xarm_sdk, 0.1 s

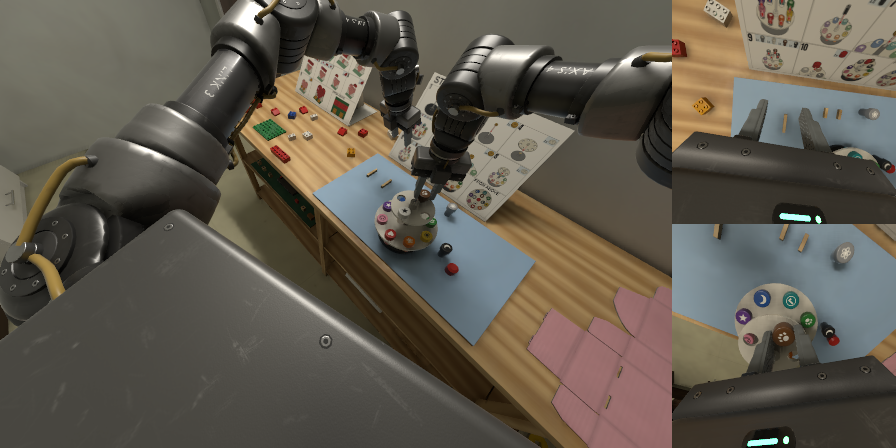R 555 53 168, -1 0 -100, 38 -92 0, 29. L 736 197 170, 35 -14 -93, -38 -92 0, 45. Camera 110 38 598, 47 30 -83, 54 -84 0
right.set_servo_cartesian([554.5, 53.5, 168.0, -179.9, 0.3, 22.4])
right.set_gripper_position(222)
left.set_servo_cartesian([735.8, 196.6, 170.0, -179.9, -22.1, -22.5])
left.set_gripper_position(346)

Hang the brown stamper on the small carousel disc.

right.set_servo_cartesian([554.6, 53.6, 160.2, -179.9, 0.2, 22.4])
right.set_gripper_position(338)
left.set_servo_cartesian([736.0, 196.6, 169.8, -179.9, -22.1, -22.5])
